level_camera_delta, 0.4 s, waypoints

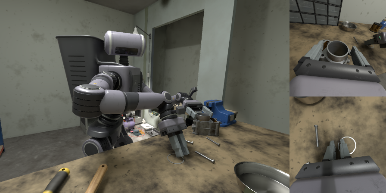R 143 279 471, 32 81 -49, -84 0 -54, 19. L 301 205 702, 29 26 -92, -95 0 -30, 89. Camera 297, 1 17 99, 100 -3 0

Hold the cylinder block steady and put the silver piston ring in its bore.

R500504500500499500494 L501500501500501500467
